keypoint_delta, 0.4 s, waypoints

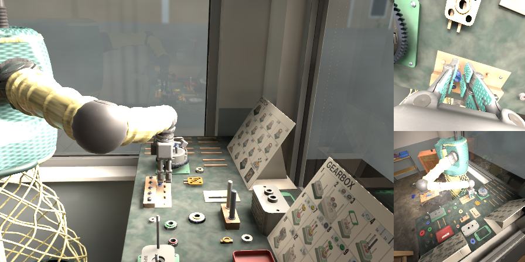R -104 593 1159, -1 100 0, 9 0 -100, 16. Base. Camera 640, 1 33 94, 100 -3 0

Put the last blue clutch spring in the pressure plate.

R534400604500500493499500505
